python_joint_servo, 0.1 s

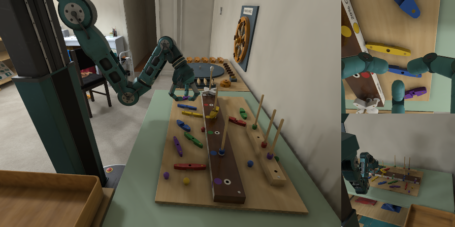R joints -14 16 129 -28 -109 -145, 458 59 107, 10 10 -99, -81 59 -2, 29, tips 0 -24 136, 20 11 135, -19 11 136. Torso joints 620. Base. Camera 476 -694 476, -10 85 -51, 99 11 -1
arm.servo_j([-0.250, 0.287, 2.256, -0.480, -1.906, -2.523])
arm.gripper.move(0.029)
arm.move_thumb(0.000, -0.024, 0.136)
arm.move_index(0.020, 0.011, 0.135)
arm.move_middle(-0.019, 0.011, 0.136)
torso.move(0.620)
base.move(0.000, 0.000, 0.000)

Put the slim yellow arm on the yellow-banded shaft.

arm.servo_j([-0.390, 0.253, 2.166, -0.703, -1.846, -2.376])
arm.gripper.move(0.030)
arm.move_thumb(0.000, -0.023, 0.136)
arm.move_index(0.020, 0.012, 0.137)
arm.move_middle(-0.021, 0.011, 0.136)
